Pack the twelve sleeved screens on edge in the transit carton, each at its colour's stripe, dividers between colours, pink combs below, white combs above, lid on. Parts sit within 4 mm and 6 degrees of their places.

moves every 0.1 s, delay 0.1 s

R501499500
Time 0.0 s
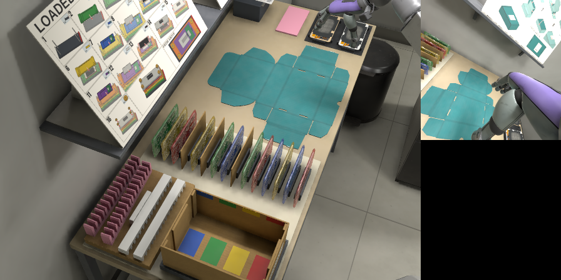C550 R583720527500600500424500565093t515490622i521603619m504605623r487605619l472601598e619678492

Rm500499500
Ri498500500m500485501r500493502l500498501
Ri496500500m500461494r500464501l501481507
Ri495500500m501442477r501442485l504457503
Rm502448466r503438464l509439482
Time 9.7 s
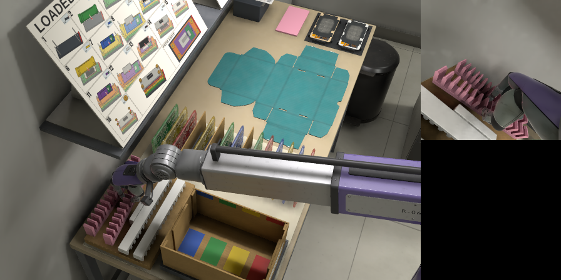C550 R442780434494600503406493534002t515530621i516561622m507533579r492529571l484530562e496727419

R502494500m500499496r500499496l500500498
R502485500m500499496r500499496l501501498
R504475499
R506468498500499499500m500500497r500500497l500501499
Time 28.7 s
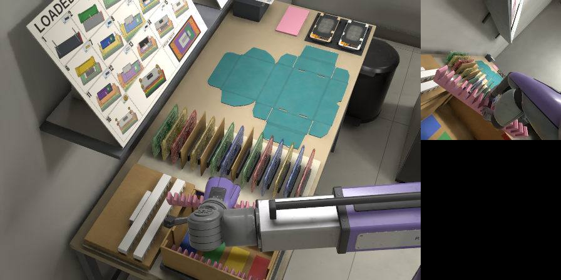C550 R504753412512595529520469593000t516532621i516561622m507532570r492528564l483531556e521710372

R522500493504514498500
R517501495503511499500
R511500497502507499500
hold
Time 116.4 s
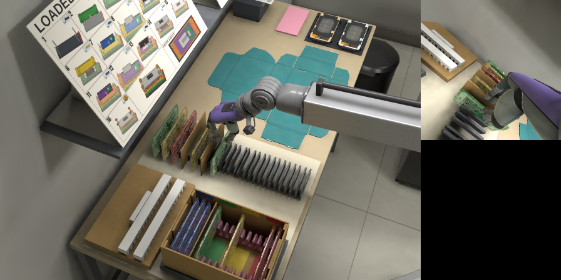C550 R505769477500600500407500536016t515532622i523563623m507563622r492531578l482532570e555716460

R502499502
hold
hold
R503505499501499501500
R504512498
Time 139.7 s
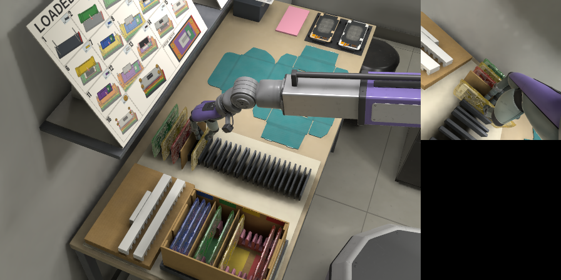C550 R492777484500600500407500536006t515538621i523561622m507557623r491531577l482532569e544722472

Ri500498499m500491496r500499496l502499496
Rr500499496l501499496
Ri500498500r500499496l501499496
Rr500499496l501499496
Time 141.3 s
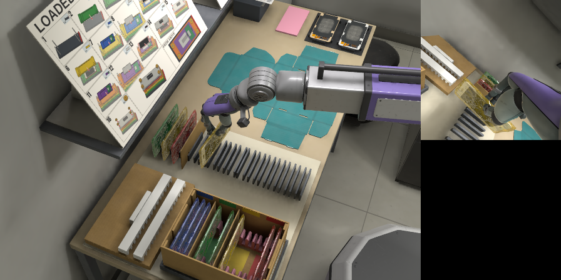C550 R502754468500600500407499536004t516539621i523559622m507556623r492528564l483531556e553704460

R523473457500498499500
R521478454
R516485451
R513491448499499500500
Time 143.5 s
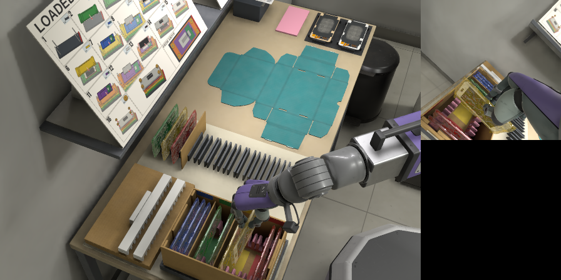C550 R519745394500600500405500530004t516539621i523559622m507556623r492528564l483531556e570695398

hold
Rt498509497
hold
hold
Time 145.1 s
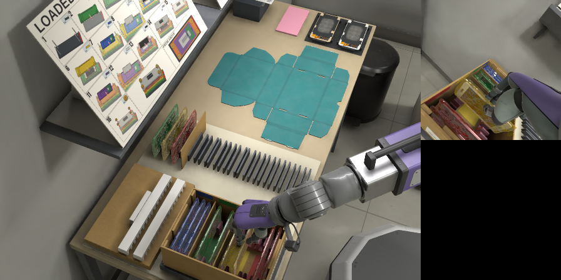C550 R518765394494600500403494525004t515539621i523559622m507556623r492528564l483531556e572712400

R501514501
R500513501
R500508500
hold
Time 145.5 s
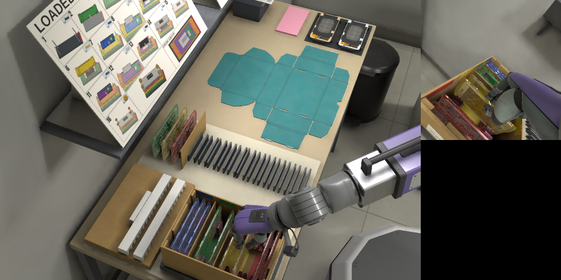C550 R518771394494600500403494525004t515539621i523559622m507556623r492528564l483531556e572717400

hold
hold
R501500501t499504499i500499500m499496499r500500499
Rt500501500i500501500m500499500r501500500l501500500
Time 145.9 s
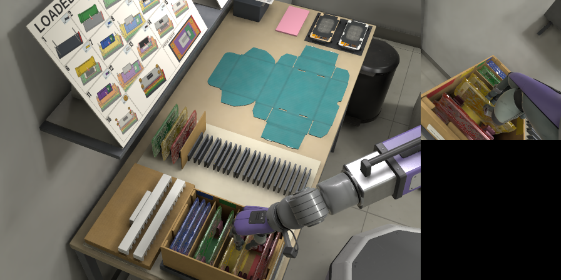C550 R518771394494600500403494525004t515539621i523559622m507556623r492528564l483531556e572718400

Rt500499500m500501500r499500500l499500500
Ri500501500r499500500l499500500
Rt500499499i500501500m500501499l500500501
Ri500502500m500501499l501500500
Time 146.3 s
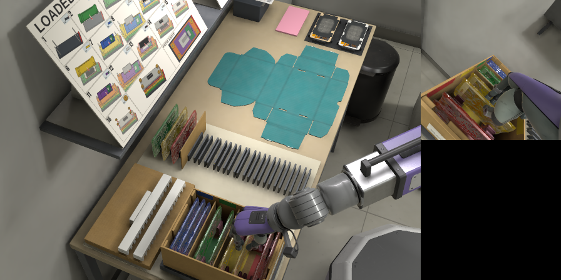C550 R518772394494600500403494525007t516537622i523560622m507558623r492528565l482530556e572718400

Rt500496500i500504501m500504500
Rt500497500i500502500m500503500r500500499
Rm500504500r500500503l500500504
Rt500498501l500501509
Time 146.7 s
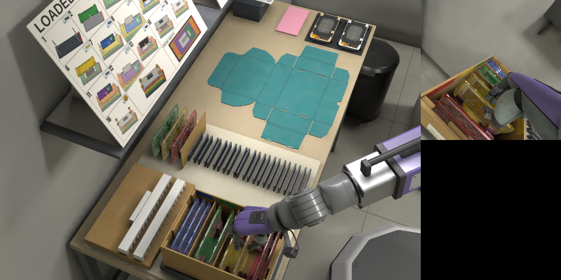C550 R518772394494600500403494525013t515534621i523563623m507561623r492528565l483530556e572718400

R500494501i501500500m499502500r500502509l500500507
R500485501l500501509
R500476503r500501505l500501506
R498470508r499501503l500501505
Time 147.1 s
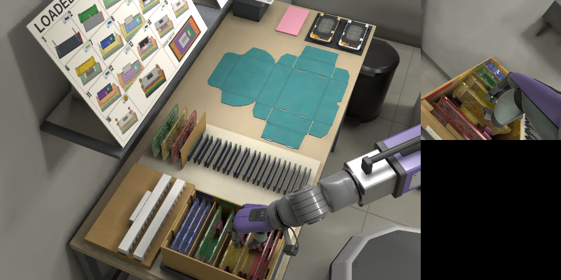C550 R518768394494600500403494525016t515532622i524563623m506563623r492530574l483531565e572716400

R494474521500501500500r499501503l500501504
R487485539
R483496552500502499500
R480500557500502499500
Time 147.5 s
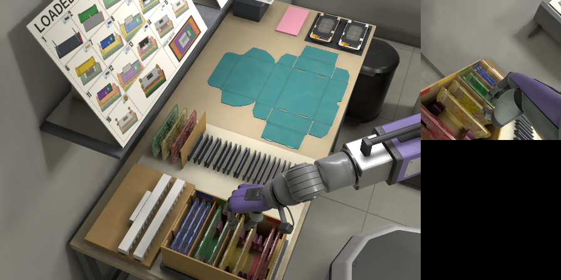C550 R515760404495600500404495526016t515532622i524563623m506563623r491531578l482532570e570709406

R481501558500502499500l500501501
R481501557501502500500
R481502558501503500500
R481503557
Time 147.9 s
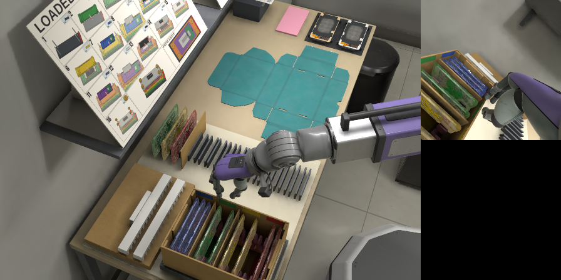C550 R507761427496600500404496528016t515532622i524563623m506563623r491531578l482532570e562709423

R481505557500502499500
R481507557500502499500
R481508557500503499500
R482508557
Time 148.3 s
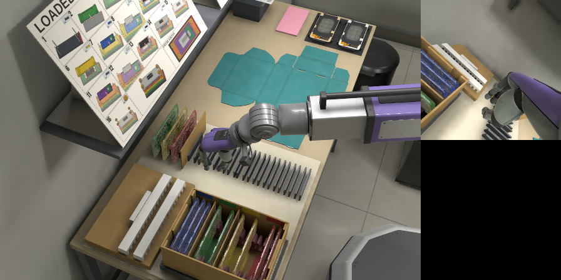C550 R499763449498600500405498531016t515532622i524563623m506563623r491531578l482532570e554710441

R482508556501502500500
R482508556501502500500
R482507554501503499500
R484506549
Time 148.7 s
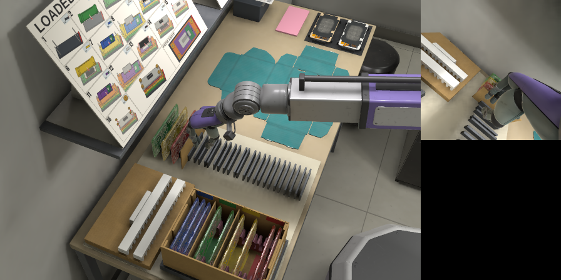C550 R491767472499600500406499534016t515532622i524563623m506563623r491531578l482532570e545713459

R487505540
R491504530500501500500
R495501519
hold
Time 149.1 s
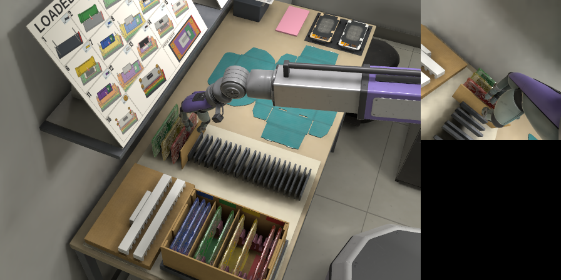C550 R486769487500600500407500536016t515532622i524563623m506563623r491531578l482532570e538716473

hold
R501499500
R501499500
hold
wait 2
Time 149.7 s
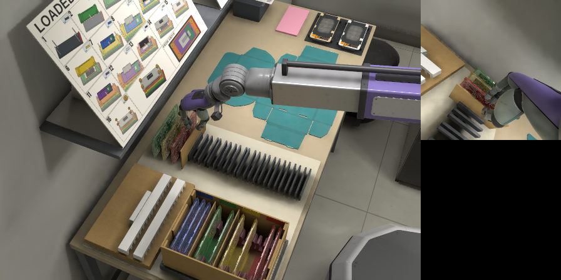C550 R485769488500600500407500536016t515532622i524563623m506563623r491531578l482532570e537716475

R502498499
hold
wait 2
R500506501
R499513501501499500500
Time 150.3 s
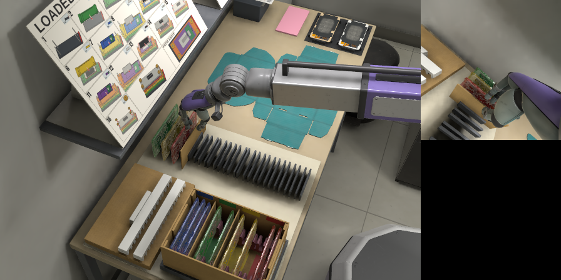C550 R485769487500600500407500536016t515532622i524563623m506563623r491531578l482532570e537716475

R500517501
R501516500t500503500m500498500
R501511500t500506500i500497500m500495500
R501504500m500495500
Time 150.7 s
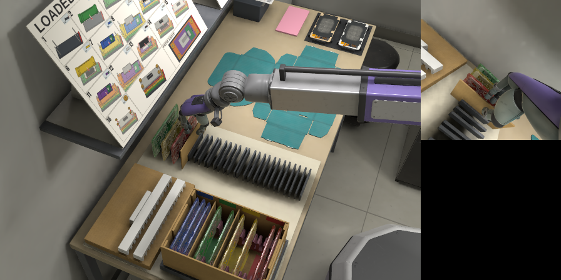C550 R485775488500600501406500535015t515533622i524563623m506563623r491531578l482532570e537721475

Rt500505499m500496500
Rt500505499i500497499m500495500
Ri500495499m500495500
Rt500503500i500497499m500495500
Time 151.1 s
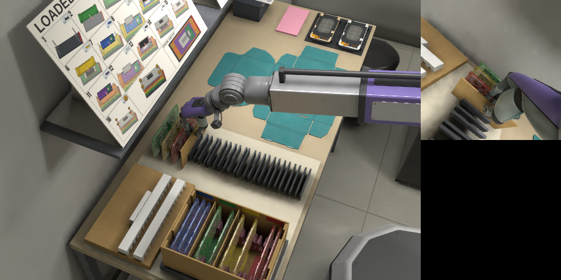C550 R485777488500600501406500535004t515539622i524560622m506556623r491531578l482532570e537722475

Rt500498500i500501500m500500499
Ri500499500m500501499
Ri500496499
Ri500501500
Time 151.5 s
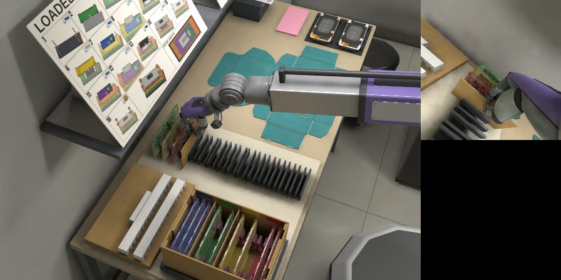C550 R485777488500600501406500535003t515538622i524558622m506555623r491531578l482532570e537722475

Ri499500500
Ri500498499
Rt500502500i500498500
Rt500501500i501500500m500499500
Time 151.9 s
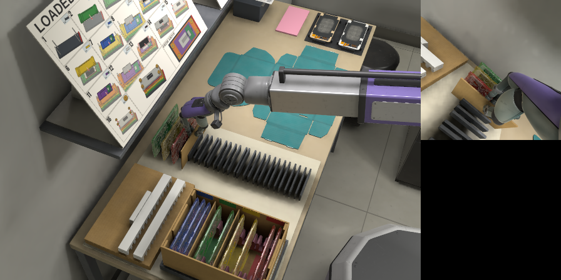C550 R485777488500600501406500535003t515538622i524556621m506556623r491531578l482532570e537722475

Rt499500500i500502501m500496500
hold
Rt500503499i499498500m500500499
Rt501509497i499495499m500499499r500500497l501500499
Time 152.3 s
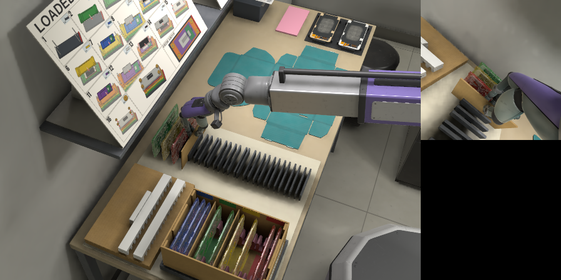C550 R485777488500600501406500535002t515538622i524557622m506554623r491531578l482532570e537722475

Rt502513495i499493498m499497498r500499496l502499496
Ri499494498m499495497
R501497500t501511496r500499496l502499496
R501489500r500499496l501499496
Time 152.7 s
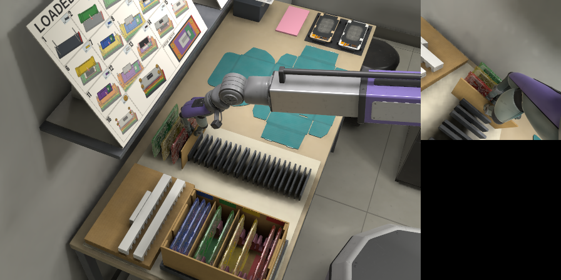C550 R485777488500600501406500535000t515540621i524555621m506554622r491530575l483531567e537722475

R501480500m500495498r500499496
R503471498r500499496l501500496
R506467493i498494498r500499496l501500496
R515467481
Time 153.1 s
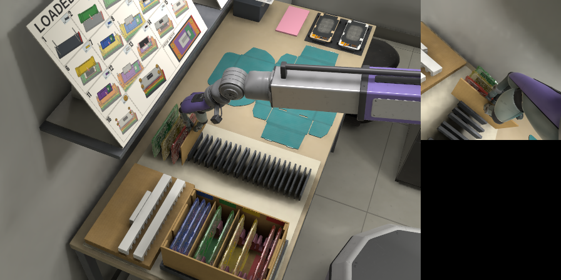C550 R485770487500600501406500535000t515541621i524555621m506554622r491529572l483530562e537717474

R524469469r500499496l500500497
R530470460499499500500t501510496i499494498r500500496
R531471457
R531470457r500500496l501501499
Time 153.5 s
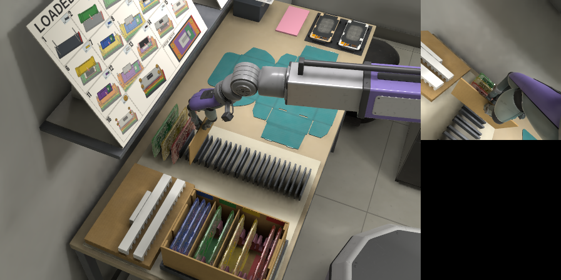C550 R493758477500600501406499535000t515541621i523555621m506554622r492528567l483531558e545706465

R531471457500499500500
R529473455
R526478453
R522485450499499499500
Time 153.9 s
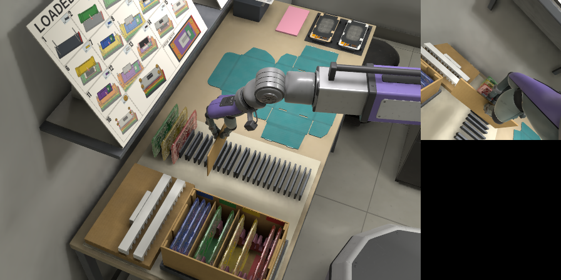C550 R505747459499600501406499534000t515541621i523554621m506554622r492528565l484531556e558697451

R518491446
R515497443
R513500442500499500500
R512502441
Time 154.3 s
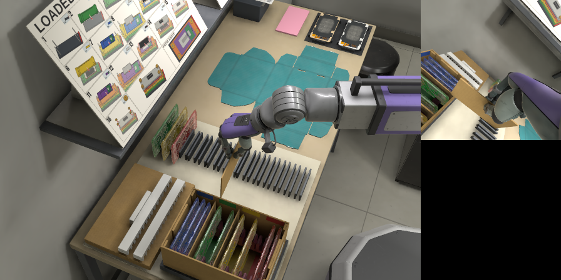C550 R512743438499600500406499533000t515541621i523554621m506554622r492528565l484531556e565693434

R512501440
R512501441499499499500
R512501443
R511501447499498500500
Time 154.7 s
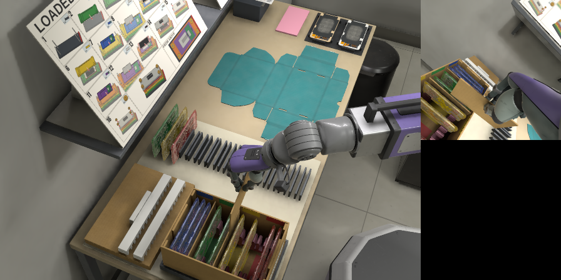C550 R517744414499600501405499532000t515541621i523554621m506554622r492528565l484531556e570694415

R510501454
R508501464
R506500475
R504499487
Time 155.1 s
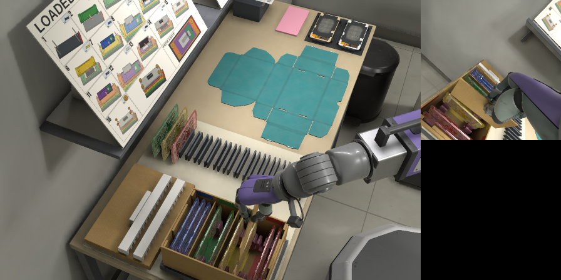C550 R521744395499600501405499531000t515541621i523554621m506554622r492528565l484531556e572695399

hold
hold
hold
hold
hold
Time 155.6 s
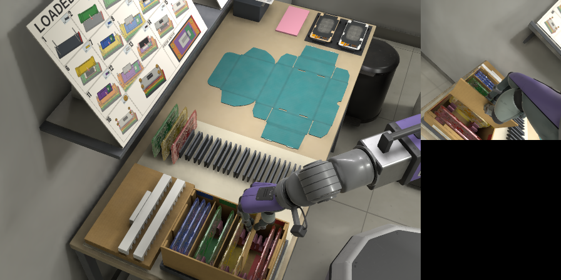C550 R522744392500600500405499531000t515541621i523554621m506554622r492528565l484531556e573695397

R500500501
R499500502
hold
hold
hold
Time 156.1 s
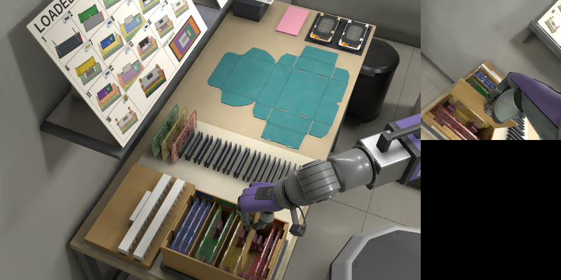C550 R521745392500600500405500531000t515541621i523554621m506554622r492528565l484531556e573695397

R502501500500503499500
R502505500500506499500
R501514501500506499500
R501524501
R501533501
